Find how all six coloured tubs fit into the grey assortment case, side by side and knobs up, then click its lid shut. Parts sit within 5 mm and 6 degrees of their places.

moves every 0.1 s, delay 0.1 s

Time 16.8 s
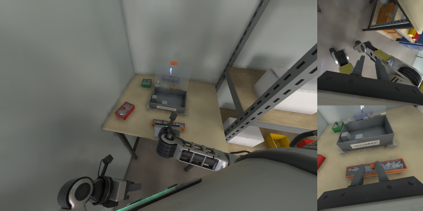C550 R514624322511561579599500487032e577597260 L479632254556582508582445486032e454592178 E482550

hold
R504500501501500500500
R507500501
R506500501
hold
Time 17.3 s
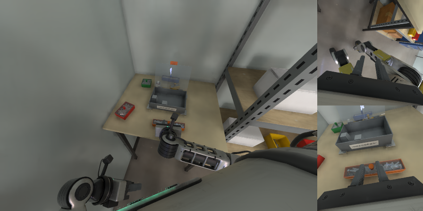C550 R515624322511560579599500487032e579596260 L479632254556582508582445486032e454592178 E482550

hold
hold
R500500500500500501468
hold
hold
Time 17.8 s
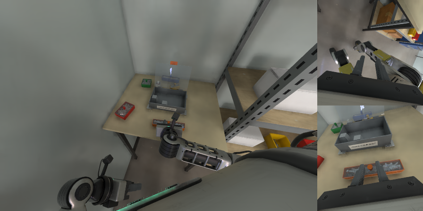C550 R516624323510560579599500487023e579596260 L479632254556582508582445486032e454592178 E482550

hold
R500496500
R500490500
R500479504500501500500
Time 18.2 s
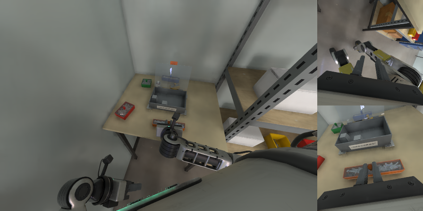C550 R516623322510560579599500487014e580596260 L479632254556582508582445486032e454592178 E482550

R500467510
R500463521501501500500
R501467535501501500500
R501476545500502500500
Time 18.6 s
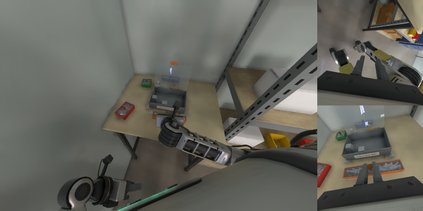C550 R516610329511560579599500486014e577596265 L479632254556582508582445486032e454592178 E482550

R501484550
R501491552501501500500
R502495553501501500500
R502498553501501500500
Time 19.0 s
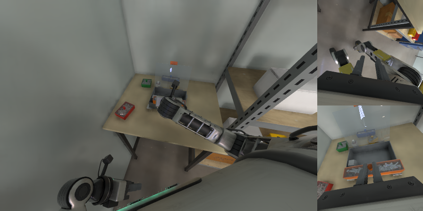C550 R517604351513560579599500484014e573593277 L479632254556582508582445486032e454592178 E482550

R501500553501501500500
R501503551
R501504547e486491518
R501506537
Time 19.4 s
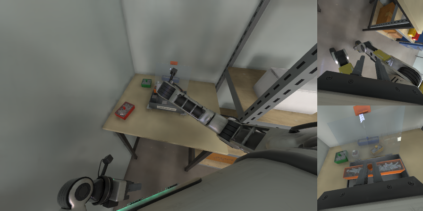C550 R518605373514560579598500482014e568588288 L479632254556582508582445486032e454592178 E482550

R500508524
R500507512
R500504504
hold
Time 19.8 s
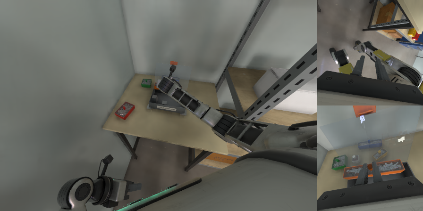C550 R518608383514560579598500482014e564586292 L479632254556582508582445486032e454592178 E482550

hold
hold
R499504500
R498510500
R498513500
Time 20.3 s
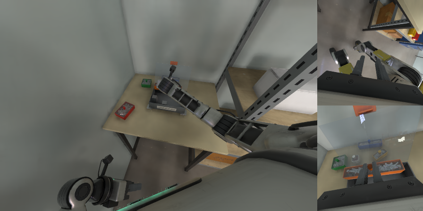C550 R518608383514560579598500482014e564586292 L479632254556582508582445486032e454592178 E482550

R500514500
R501515500
R500516500
R500516500
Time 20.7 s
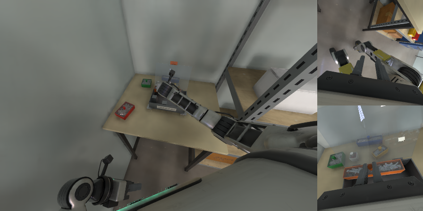C550 R518615383514560579598500482014e563587291 L479632254556582508582445486032e454592178 E482550

R500515499
R500511499
R499507499
R500504500
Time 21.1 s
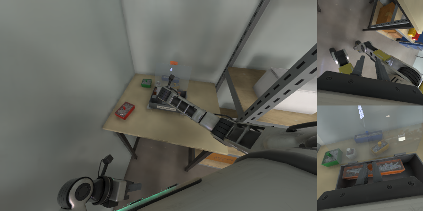C550 R518621383514560579598500482014e562588290 L479632254556582508582445486032e454592178 E482550

R500501500
hold
hold
R500500500500500500518
hold
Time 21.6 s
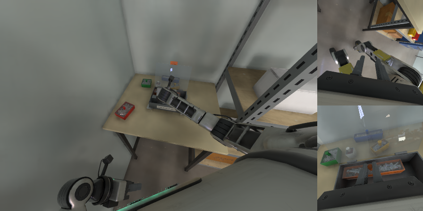C550 R518622383514560579598500482014e562588289 L479632254556582508582445486032e454592178 E482550

hold
hold
R500497500
R500490500
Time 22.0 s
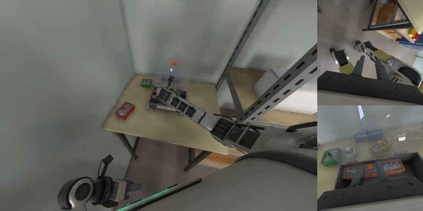C550 R518622383514560579598500482032e562588290 L479632254556582508582445486032e454592178 E482550

R500481500
R500475500
R493475495
R480480485
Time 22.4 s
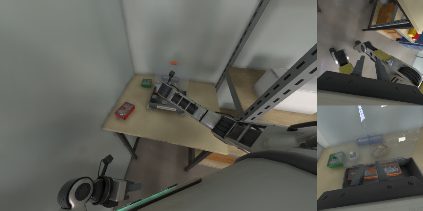C550 R518614383514560579598501482032e563587291 L479632254556582508582445486032e454592178 E482550

R468488476
R460495471
R457500470500498500500
R456502469500496500500
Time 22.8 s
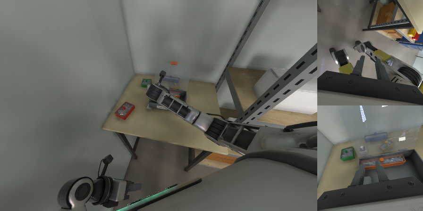C550 R503609372513560579599501483032e557589290 L479632254556582508582445486032e454592178 E482550

R456503468500495500500e475507489
R456504468500494500500e474506488
R456505469499494500500
R456506469499494500500
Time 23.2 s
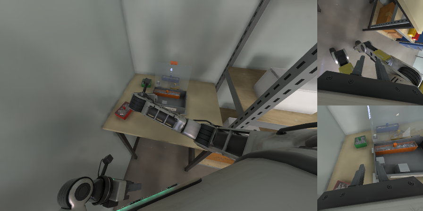C550 R484610359507560580600500491032e546591286 L479632254556582508582445486032e454592178 E482550

R456506469500494500500
R456507469500494500500
R457507470500494500500
R460507474500494500500
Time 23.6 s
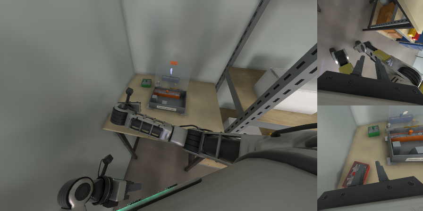C550 R464613346500560580600500499032e534591282 L479632254556582508582445486032e454592178 E482550

R468507481500495500500
R477507490500496500500
R486505496
hold
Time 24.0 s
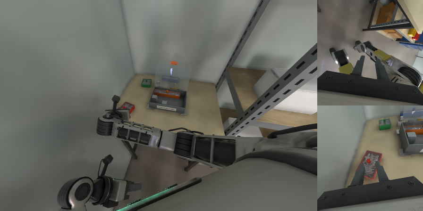C550 R452616339495560580600500506032e525590279 L479632254556582508582445486032e454592178 E482550

R499500499
hold
hold
R499506509
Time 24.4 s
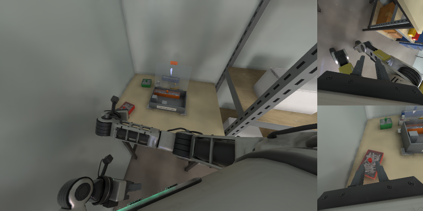C550 R451616339495560580600500506032e524589278 L479632254556582508582445486032e454592178 E482550

R499512517
R499514520499500500500
R499513518
R499510515
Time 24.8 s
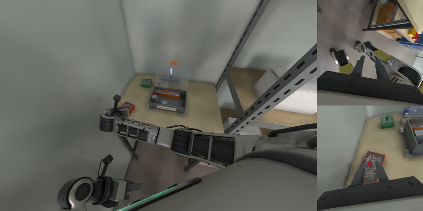C550 R451621346495561579600500506032e523588280 L479632254556582508582445486032e454592178 E482550

R499507510
R500503505
hold
hold
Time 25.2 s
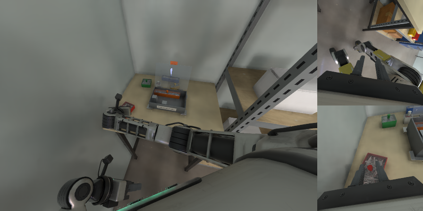C550 R451624350495561579600500506032e521586282 L479632254556582508582445486032e454592178 E482550

hold
R500500500500500500468
hold
hold
hold
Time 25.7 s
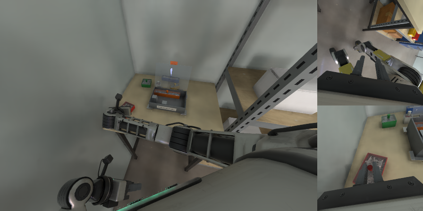C550 R451624350495561579600500506014e521586282 L479632254556582508582445486032e454592178 E482550

R500496500
R500490500
R504478501
R512466503
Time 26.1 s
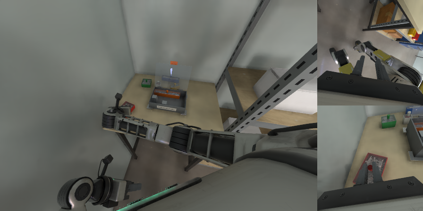C550 R451622349495561579600500506014e522586282 L479632254556582508582445486032e454592178 E482550

R525463505
R539469508501499500500
R549478510501498500500
R553485511500496499500e550510504
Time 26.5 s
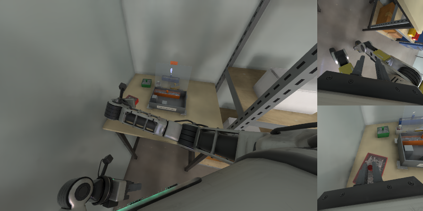C550 R461608351494561579600500507014e532588286 L479632254557582508582445486032e454592178 E482550

R554491511500494499500
R555494511501494500500
R555497511501494500500
R554499511500494500500
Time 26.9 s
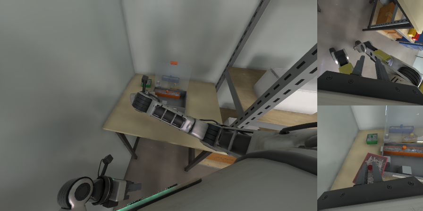C550 R484604355488561579599500515014e555591286 L479632254556582508582445486032e454592178 E482550

R554500510500493500500
R554501510500493500500
R553503510501494500500e554481489
R549504510501495500500e547479487
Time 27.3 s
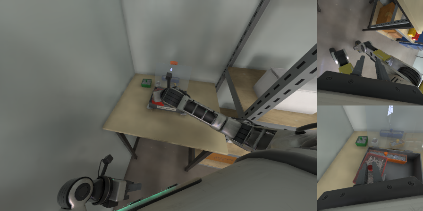C550 R507604359480561577597500525014e581586284 L479632254556582508582445486032e454592178 E482550

R539506508500496499500e537480490
R527507505500497499500e525485493
R515507502
R506503501
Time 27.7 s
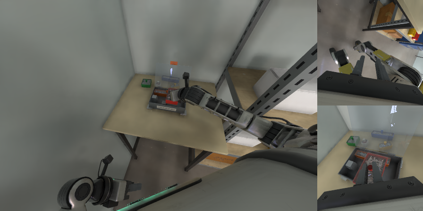C550 R524607362475561575595500532014e597578280 L479632254556582508582445486032e454592178 E482550

hold
hold
hold
R500503500501499501500
